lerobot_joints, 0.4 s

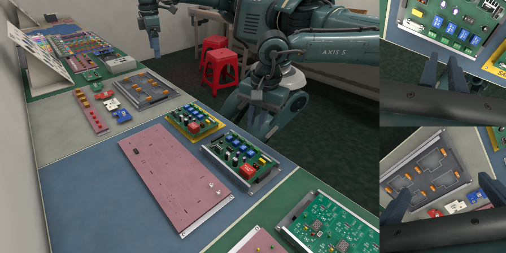R joints 98 14 -83 80 -84 101 -113, 485 -22 205, 0 0 -100, 0 100 0, 110. L joints 79 100 -80 131 91 -88 -118, 283 401 101, 0 0 -100, 53 -85 0, 17. Torso joints 336. Base. Camera 572 768 454, -20 -75 -63, -96 29 -4
{"right_j1.pos": 98.3, "right_j2.pos": 14.1, "right_j3.pos": -82.6, "right_j4.pos": 80.1, "right_j5.pos": -83.5, "right_j6.pos": 100.5, "right_j7.pos": -112.9, "right_grip.pos": 100, "left_j1.pos": 78.7, "left_j2.pos": 100.3, "left_j3.pos": -79.9, "left_j4.pos": 130.8, "left_j5.pos": 91.0, "left_j6.pos": -88.0, "left_j7.pos": -117.6, "left_grip.pos": 16, "t1.pos": 336.0, "forward.pos": 0.0, "left.pos": 0.0, "turn_left.pos": 0.0}

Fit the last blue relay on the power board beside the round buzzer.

{"right_j1.pos": 98.1, "right_j2.pos": 14.2, "right_j3.pos": -82.8, "right_j4.pos": 80.2, "right_j5.pos": -83.7, "right_j6.pos": 100.3, "right_j7.pos": -112.9, "right_grip.pos": 100, "left_j1.pos": 82.0, "left_j2.pos": 118.1, "left_j3.pos": -82.6, "left_j4.pos": 133.4, "left_j5.pos": 93.6, "left_j6.pos": -87.8, "left_j7.pos": -118.4, "left_grip.pos": 16, "t1.pos": 338.5, "forward.pos": 0.0, "left.pos": 0.0, "turn_left.pos": 0.0}
